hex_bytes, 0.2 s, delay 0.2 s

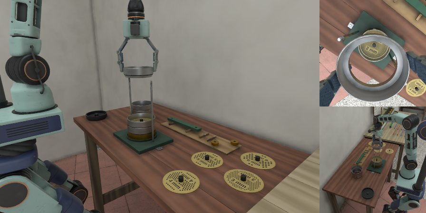R -87 73 807, -1 100 1, 100 1 -4, 119. Base. Camera 373, -1 27 96, 100 2 0

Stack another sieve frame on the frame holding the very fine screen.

7FD807A5A800800800357800800800
